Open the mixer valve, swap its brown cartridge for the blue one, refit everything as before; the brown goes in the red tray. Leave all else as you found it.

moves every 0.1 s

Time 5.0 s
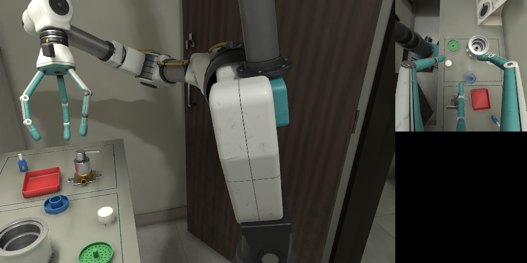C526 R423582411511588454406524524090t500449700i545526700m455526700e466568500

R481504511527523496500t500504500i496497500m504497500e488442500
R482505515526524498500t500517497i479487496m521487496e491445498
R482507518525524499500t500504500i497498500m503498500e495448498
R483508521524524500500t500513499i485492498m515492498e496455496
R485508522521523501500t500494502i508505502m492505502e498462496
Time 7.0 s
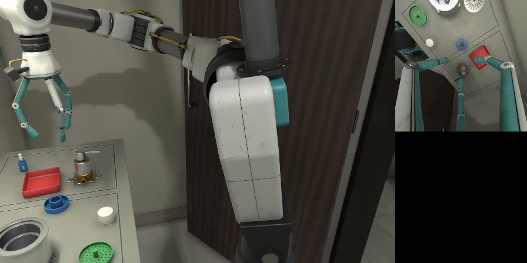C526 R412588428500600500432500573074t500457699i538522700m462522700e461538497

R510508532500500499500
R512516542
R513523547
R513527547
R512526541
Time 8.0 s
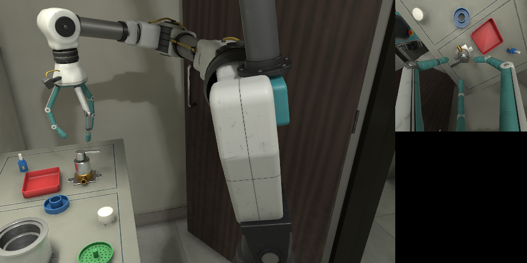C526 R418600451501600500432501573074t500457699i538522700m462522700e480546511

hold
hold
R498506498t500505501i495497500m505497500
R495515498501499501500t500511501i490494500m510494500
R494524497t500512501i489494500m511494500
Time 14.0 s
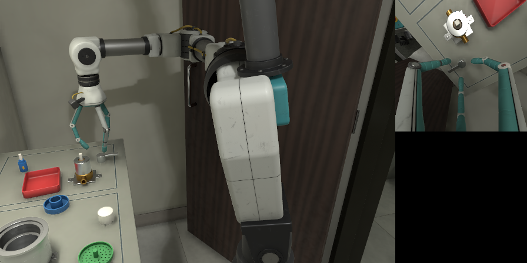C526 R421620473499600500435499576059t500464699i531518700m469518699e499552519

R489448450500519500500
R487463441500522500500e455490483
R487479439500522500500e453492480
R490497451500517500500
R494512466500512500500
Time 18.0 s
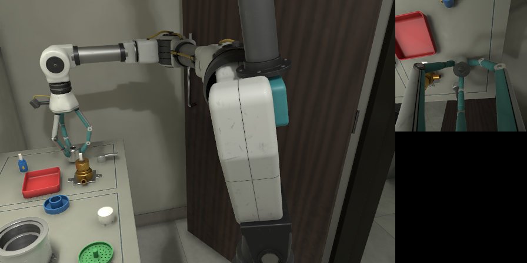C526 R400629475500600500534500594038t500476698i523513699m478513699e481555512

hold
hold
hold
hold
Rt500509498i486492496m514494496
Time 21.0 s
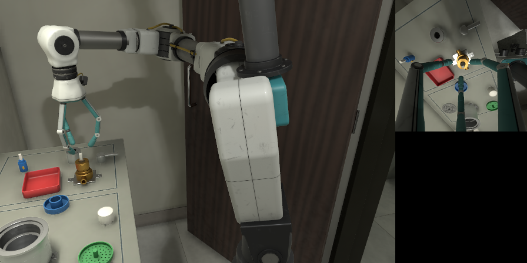C526 R415612451499600501571501430051t500468700i527516699m472516700e480549511

R504527494499548500500e502508501
R502530497499543500500t500503500i498499501m503499500
R502529499499533500500t500505500i497498501m505498500
R501524499500521500500t500505500i496498500m505498500
R501516499500511500500t500505500i495497500m505497500
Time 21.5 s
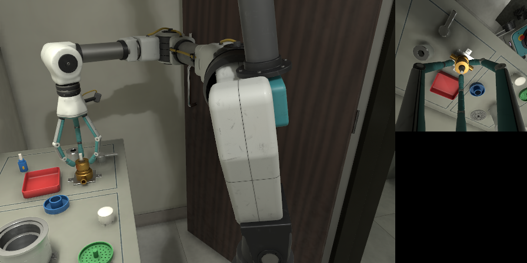C526 R415622451500600501533501405043t500473700i525514700m476514700e480552511

Rt500505500i495497500m505497500
R501503499t500505500i496497500m505497500
Rt500505500i499500500m500500499
Rt500501499i498499499m502499499
Rt500510497i485492495m516491495
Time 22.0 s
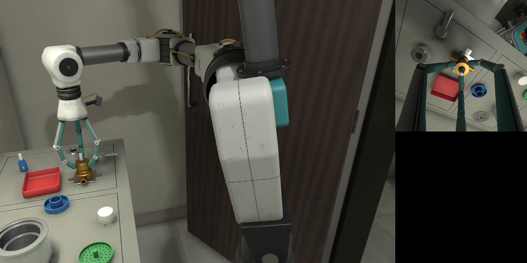C526 R415624451500600500529500404035t500478699i521513700m478513699e480553511

Rt500520493i473484489m529483489
hold
Rt500518494i475486491m527485490
hold
Rm527486490
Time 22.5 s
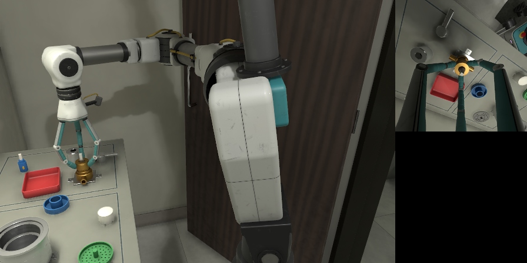C526 R415624451500600500529500404032t500480699i520512699m479512699e480553511

R501499499500496500500
R501499499500492500500
R501499499500485500500
R501498499500479500500
R501498499501470500500
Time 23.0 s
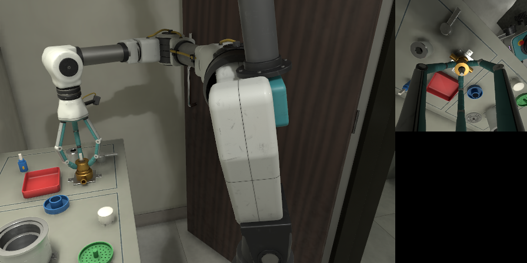C526 R415624451500600500543500410032t500480698i520512699m479512699e481553511

R500498499501462500500
R500499498501450500500
R500499498500440500500t500520493i472484489m531485488e502498501
R501498498500433500500t500517495i475486491m528487490
R501498498500429500500
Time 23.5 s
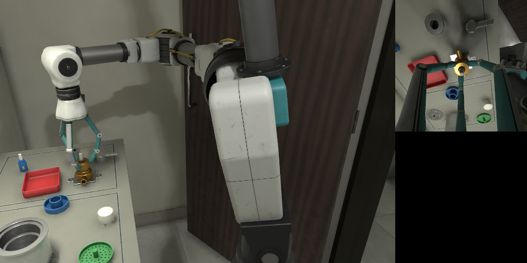C526 R415624450500600500591500459032t500480699i520512699m479512699e480553511

R501498498501427500500
R501499498501427500500t500520493i472485489m531485488
R502499498501427500500t500523492i468483487m534484486e501499501
R502498499501427500500t500526491i465481485m538482484
R502498499500427500500
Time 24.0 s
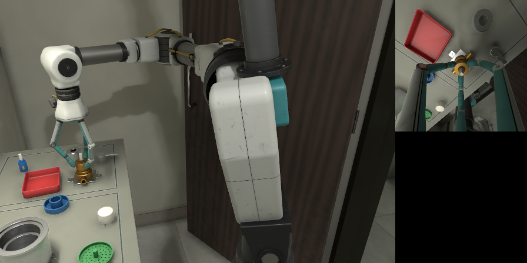C526 R415624450500600501586500552031t500480699i520511699m479511699e480553511

R502498499500427500500
R502498499500427500500
R502498499501427500500e503498502
R502498500501427500500
R502498500501426500500
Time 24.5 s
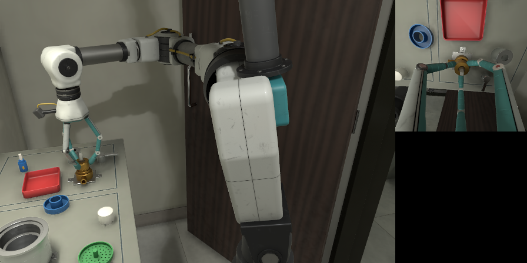C526 R415624450500600500516500599031t500480699i520511699m480511699e480552511

R502498500500426500500
R502498501500427500500
R502498501500427500500e502499501
R501498501501427500500i464483485
R501498501501427500500
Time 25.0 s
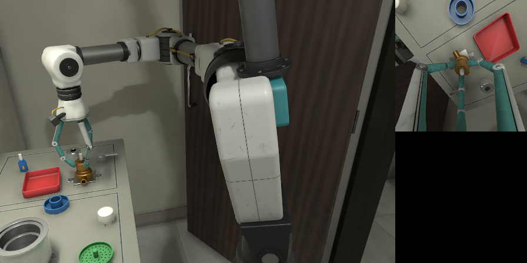C526 R416624450500600500422500562031t500480699i520511699m480512699e480552511

R501498501501427500500
R501498501500427500500e501499500
R500498501500429500500t500519493i472487489m528486489
R500498501500437500500t500506498i490495497m510495497
R500498500500448500500t500499500i501500500m499500500
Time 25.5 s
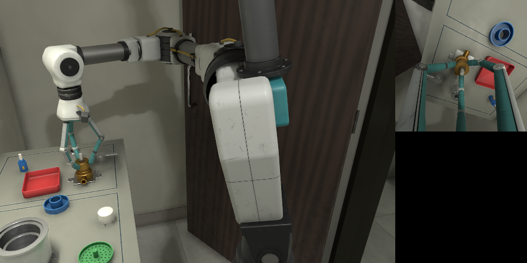C526 R416624450499600500403500476033t500479698i521512699m480512699e481552512

R500498500501465500500t500499500i501500500m499501500
Rt500498500i501501500m499501500
R501499499t500498500i501501500m498501500
Rt500494500i504502500m496503500
Rt500494501i504502500m496502500
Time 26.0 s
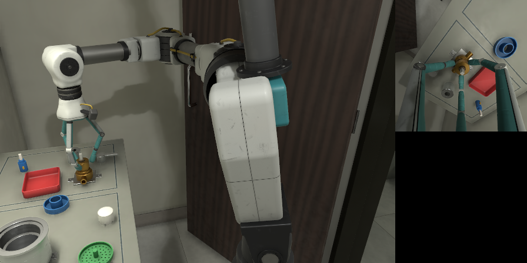C526 R416624451499600501411500454043t500474699i525514700m476515699e481552511

Rt500495501i502502500
R501499499500501500500
R501499499500508500500t500499500i499500500
R501499498500518500500t500499500
R501498498500536500500e500499500
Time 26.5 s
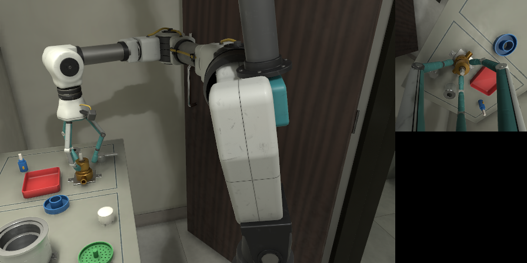C526 R416624450500600501407500463047t500470700i526515700m474515700e481552511

R501498498500553500500
R500498498499565501500
R500499498499571501500
R500499498500574501500e502500501
R501499498500575500500
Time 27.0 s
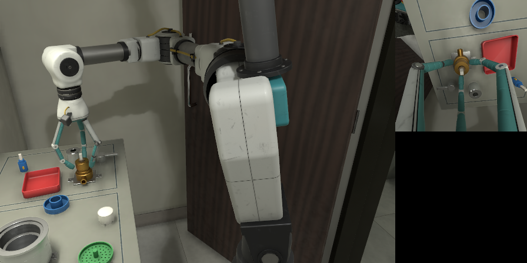C526 R416624450499600500411499546047t500470700i526515700m474515700e480552511

R500498498500576500500
R500499498500576500500
R500499499500575501500
R500499499500575501500e501500501
R500498499500575501500
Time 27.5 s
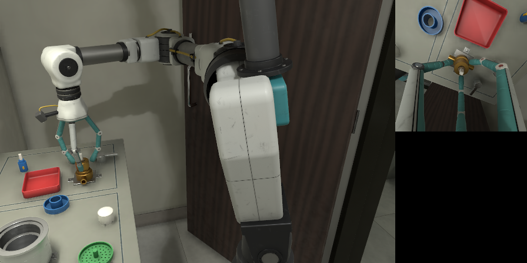C526 R416624450500600501490499600047t500470700i526515700m474515700e480553511

R500498499500575501500
R500498499499576500500
R500499499499576500500
R500499500500576500500e503500502
R500499500500575500500
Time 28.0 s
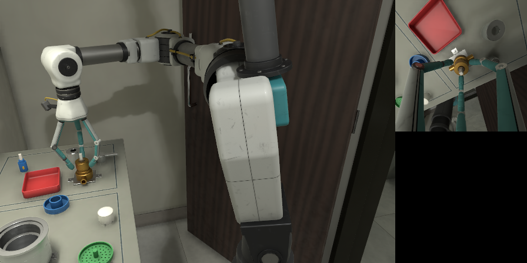C526 R415624450500600500578500562047t500470700i526515700m474515700e480553511

R500498500500575500500
R501499499500575501500
R501499500500575501500
R501499500500575500500e502500501
R501498500500576500500
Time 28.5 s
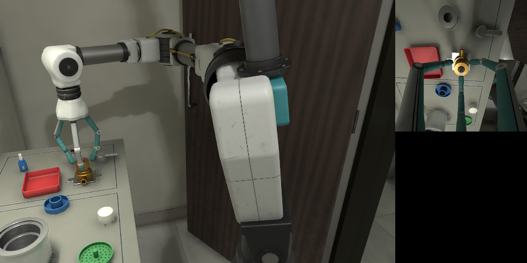C526 R415624450499600500595501469047t500470700i526515700m474515700e480553511

R501499500500576500500
R501499500500576500500
R502499499500575500500
R502499499500575500500e501500501
R502498499500575500500
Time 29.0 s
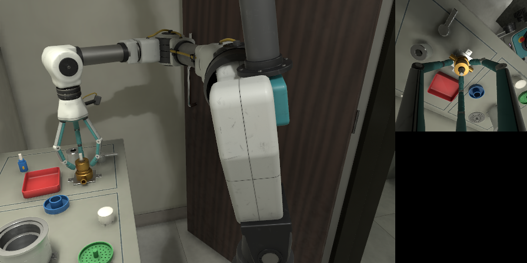C526 R416624451500600500526500403047t500470700i526515700m474515700e480553511

R501498499500576501500
R501498499500574501500t500503500i498498500m502498500
R502499499500563501500t500505500i496497500m504497500
R502499499500549500500t500505500i496497500
R501499499500531500500t500505500i495498500m504498500
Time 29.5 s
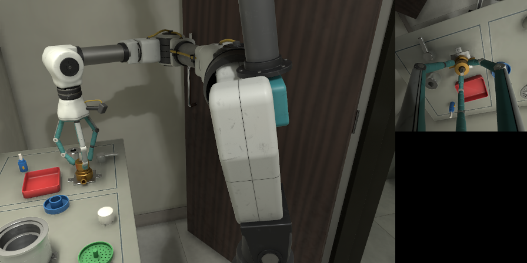C526 R416624451499600501445500417039t500475700i523512700m477513700e481554511

R501499499500515500500t500505500i499500500m504498500
R500499499500496500500t500505500m500499500
R501499499500478500500t500501500e502497501
R500499499500458500500t500506498i490495497m508495497
R500498499500443500500t500512496i483489494m518490494
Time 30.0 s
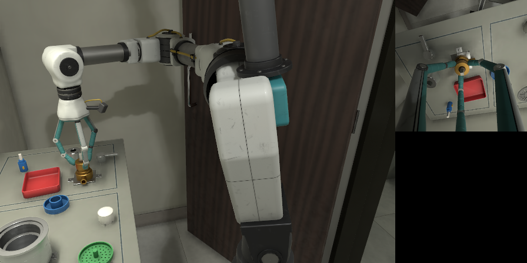C526 R416624451500600501460500408034t500479699i521513699m478511699e481553511

R500498499500433500500t500516494i477486492m524489492
R500498499500429500500i479486492
R500498499501427500500e500499500
R500498498501426500500m523491492
R500498498501426500500
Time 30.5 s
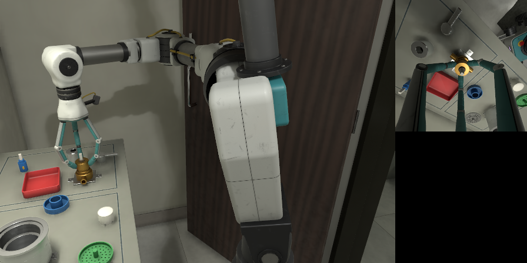C526 R415624451499600500541501409032t500480698i521512699m479511699e480553511

R501498498501426500500
R501498498501426500500e500498500
R501498498501426500500
R501498498501426500500
R502498499501426499500m524492493
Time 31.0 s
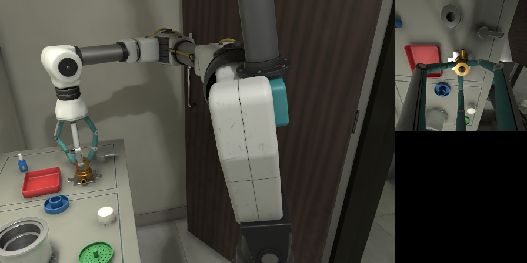C526 R415624450499600500600501492032t500480698i521511699m479511699e480553511

R502498499500426499500
R502498499500425500500e502499501
R502498499500425500500
R502498500501426500500
R502498500501426500500
